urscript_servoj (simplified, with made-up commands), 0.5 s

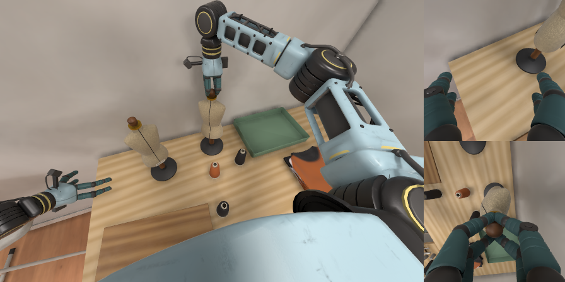R joints 95 29 -82 68 90 -101 49, 572 -175 385, -1 0 -100, 99 -17 -1, 0, tips 19 -5 130, 19 6 131, -19 6 130, -19 -5 131. L joints -24 104 -22 113 35 4 136, 451 361 187, 61 -36 -71, -50 -86 0, 112, tips 19 73 127, 19 -73 127, -19 -73 127, -19 73 127. Torso joints 798. Base. Head -19 55. Camera 122 -22 728, 54 -18 -82, -32 -95 0
right: servoj([1.6511, 0.5039, -1.4363, 1.1911, 1.5732, -1.7629, 0.8593])
right: rq_move(255)
right: set_thumb([0.019, -0.005, 0.130])
right: set_index([0.019, 0.006, 0.131])
right: set_middle([-0.019, 0.006, 0.130])
right: set_ring([-0.019, -0.005, 0.131])
left: servoj([-0.4180, 1.8227, -0.3754, 1.9792, 0.6193, 0.0650, 2.3696])
left: rq_move(0)
left: set_thumb([0.019, 0.073, 0.127])
left: set_index([0.019, -0.073, 0.127])
left: set_middle([-0.019, -0.073, 0.127])
left: set_ring([-0.019, 0.073, 0.127])
set_torso([0.798])
set_base([0.000, 0.000, 0.0000])
set_head([-0.3259, 0.9587])

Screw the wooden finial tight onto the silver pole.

right: servoj([1.6448, 0.5056, -1.4289, 1.1942, 1.5667, -1.7639, 1.5964])
right: set_thumb([0.019, 0.007, 0.125])
right: set_index([0.019, -0.013, 0.121])
right: set_middle([-0.019, -0.012, 0.121])
right: set_ring([-0.019, 0.013, 0.120])
left: servoj([-0.4262, 1.8178, -0.3689, 1.9759, 0.6169, 0.0650, 2.3683])
left: set_thumb([0.019, 0.074, 0.126])
left: set_ring([-0.019, 0.074, 0.126])
set_torso([0.800])
set_base([0.000, 0.000, 0.0001])
